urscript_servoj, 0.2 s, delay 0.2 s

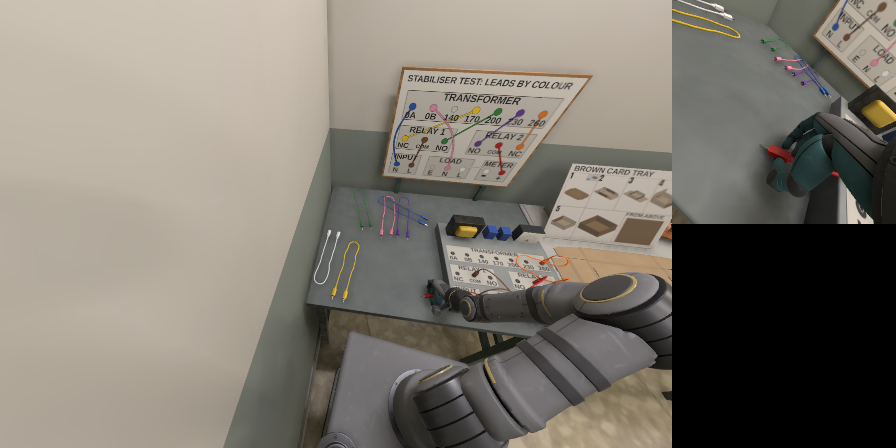R joints 53 45 25 133 -48 -21 1, 394 -56 6, -3 14 -99, 98 22 0, 8, tips 14 25 90, 14 55 92, 5 36 61. Torso joints 598. Base. Camera 14 178 765, 62 17 -77, 26 -97 0
servoj([0.9284, 0.7843, 0.4363, 2.3128, -0.8384, -0.3640, 0.0172])
rq_move(229)
set_thumb([0.014, 0.025, 0.090])
set_index([0.014, 0.055, 0.092])
set_middle([0.005, 0.036, 0.061])
set_torso([0.598])
set_base([0.000, 0.000, 0.0000])

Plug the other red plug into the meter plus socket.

servoj([0.9276, 0.7843, 0.4355, 2.3125, -0.8375, -0.3646, 0.0164])
rq_move(250)
set_thumb([0.015, 0.029, 0.091])
set_index([0.015, 0.050, 0.092])
set_middle([0.005, 0.036, 0.062])
